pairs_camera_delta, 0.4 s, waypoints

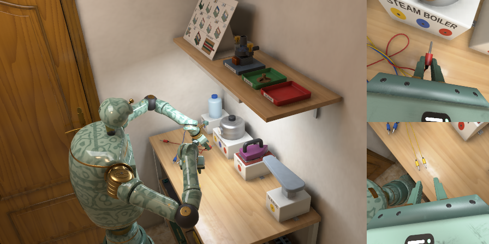R 58 236 1685, 18 51 84, 98 -5 -18, 30. L 141 149 2083, 49 62 61, 44 43 -79, 16. Base. Camera 2166, -9 -85 -52

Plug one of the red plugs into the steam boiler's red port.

R: position x=+0 y=+0 z=+0 rotation rx=+0.8 ry=-0.4 rz=+0.0 | L: position x=+34 y=+30 z=+2 rotation rx=+0.6 ry=+5.9 rz=+3.7 grip=-16 | base forward=+0 left=+0 turn_left=+0.0
